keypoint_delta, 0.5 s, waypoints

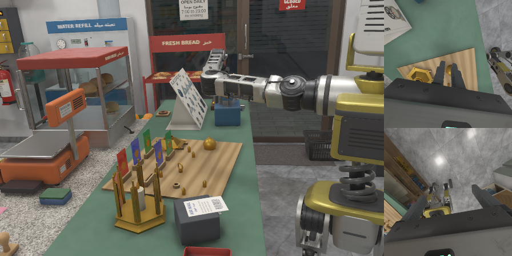R 859 187 1125, 0 100 0, 89 0 -45, 110. L 103 404 1460, -1 100 0, 69 1 -72, 16. Base. Camera 603, -2 34 94, 100 5 0

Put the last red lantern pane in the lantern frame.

R499500501501500499501500499 L498499499500501501500501501 B515500539
